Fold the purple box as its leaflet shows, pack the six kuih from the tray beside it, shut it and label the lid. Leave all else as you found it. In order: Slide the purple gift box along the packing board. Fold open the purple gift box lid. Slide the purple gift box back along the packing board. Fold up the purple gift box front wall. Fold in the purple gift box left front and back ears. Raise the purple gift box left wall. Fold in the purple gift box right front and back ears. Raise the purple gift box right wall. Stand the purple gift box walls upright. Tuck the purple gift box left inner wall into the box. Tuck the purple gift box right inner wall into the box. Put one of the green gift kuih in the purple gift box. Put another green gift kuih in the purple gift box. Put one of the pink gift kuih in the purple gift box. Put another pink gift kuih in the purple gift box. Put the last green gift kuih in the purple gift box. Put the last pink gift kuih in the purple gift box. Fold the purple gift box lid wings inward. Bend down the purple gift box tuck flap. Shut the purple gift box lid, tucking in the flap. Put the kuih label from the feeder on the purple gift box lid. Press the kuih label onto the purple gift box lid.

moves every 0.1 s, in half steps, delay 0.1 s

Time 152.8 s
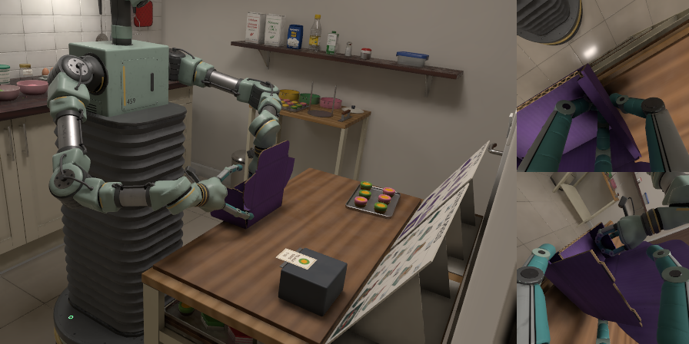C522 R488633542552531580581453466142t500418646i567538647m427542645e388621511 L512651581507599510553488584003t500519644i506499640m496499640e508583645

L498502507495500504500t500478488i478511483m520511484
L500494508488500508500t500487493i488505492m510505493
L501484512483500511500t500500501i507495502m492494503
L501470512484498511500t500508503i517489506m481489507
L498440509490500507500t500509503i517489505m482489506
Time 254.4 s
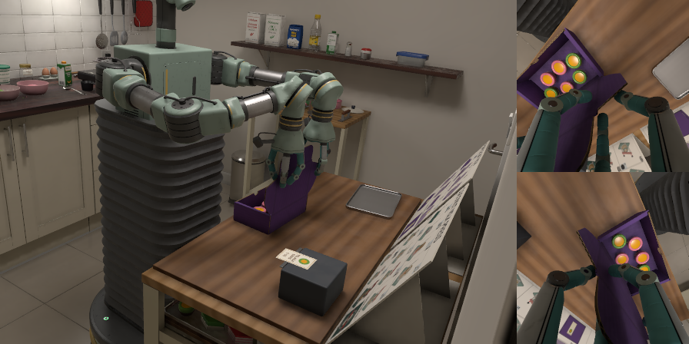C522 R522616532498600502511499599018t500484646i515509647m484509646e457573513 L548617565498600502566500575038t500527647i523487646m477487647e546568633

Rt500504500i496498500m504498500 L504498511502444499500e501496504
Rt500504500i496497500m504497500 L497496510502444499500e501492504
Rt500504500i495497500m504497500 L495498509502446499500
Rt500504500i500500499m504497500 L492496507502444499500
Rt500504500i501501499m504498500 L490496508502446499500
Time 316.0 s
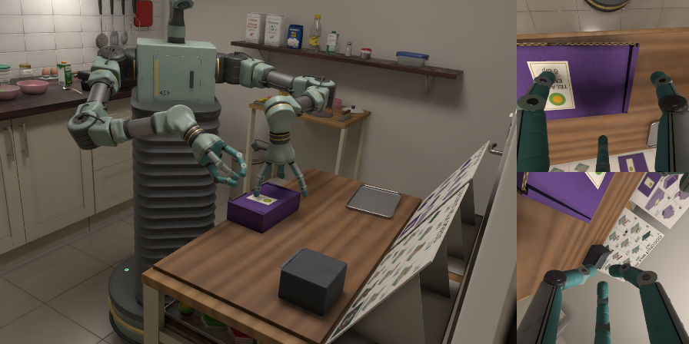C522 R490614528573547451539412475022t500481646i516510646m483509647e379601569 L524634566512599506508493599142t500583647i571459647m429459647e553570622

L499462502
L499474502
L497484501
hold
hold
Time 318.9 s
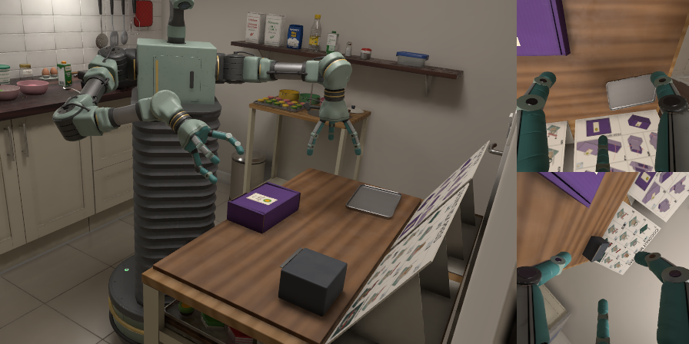C522 R480604526573547451539412475103t500441647i551530647m448530647e370595566 L562604579512599506508493599142t500583647i571459647m429459647e565557645

done
